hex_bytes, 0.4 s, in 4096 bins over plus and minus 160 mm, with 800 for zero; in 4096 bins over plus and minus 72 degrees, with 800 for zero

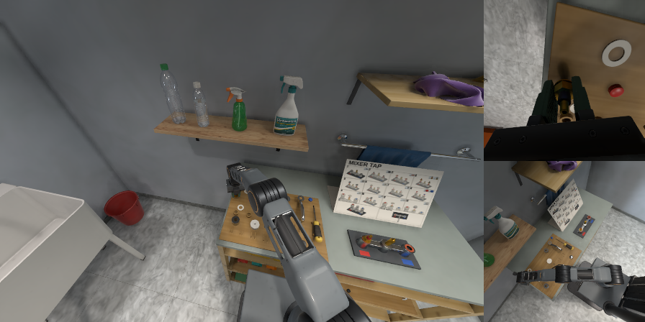R -34 763 557, 0 100 0, 99 0 17, 23. Base. Camera 808, 0 68 74, 100 0 0

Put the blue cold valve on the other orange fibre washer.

648ACD663801801710DC4800800800
